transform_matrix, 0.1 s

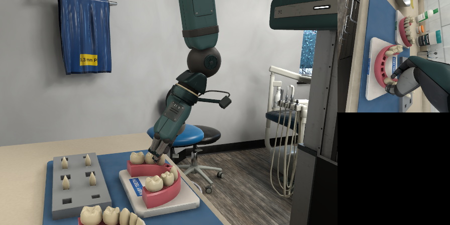R 456 -22 979, 9 -47 -88, 75 61 -26, 12, tips 15 28 124, 15 67 125, 6 43 73. Base. Camera 660 630 1248, -31 -92 -24, -95 32 1
matrix: -0.660 0.746 0.087 0.456 0.632 0.615 -0.471 -0.022 -0.405 -0.256 -0.878 0.979; gripper: 0.012; thumb: 0.015 0.028 0.124; index: 0.015 0.067 0.125; middle: 0.006 0.043 0.073
base: 0.000 0.000 0.000

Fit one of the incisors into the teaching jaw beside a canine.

matrix: -0.638 0.768 0.062 0.465 0.666 0.590 -0.456 -0.022 -0.387 -0.249 -0.888 1.003; index: 0.015 0.066 0.125; middle: 0.006 0.043 0.074
